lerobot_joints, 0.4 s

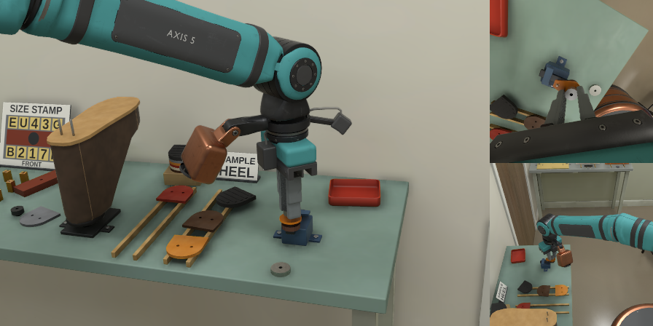R joints 58 10 105 0 65 -165, 421 -563 79, 0 0 -100, -95 -30 0, 21. Camera -441 -499 534, 92 0 -40, -3 -100 -7
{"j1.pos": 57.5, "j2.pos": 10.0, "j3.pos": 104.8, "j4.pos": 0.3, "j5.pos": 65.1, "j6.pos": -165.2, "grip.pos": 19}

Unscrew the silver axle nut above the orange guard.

{"j1.pos": 57.5, "j2.pos": 9.9, "j3.pos": 104.5, "j4.pos": 0.3, "j5.pos": 65.5, "j6.pos": -165.2, "grip.pos": 29}
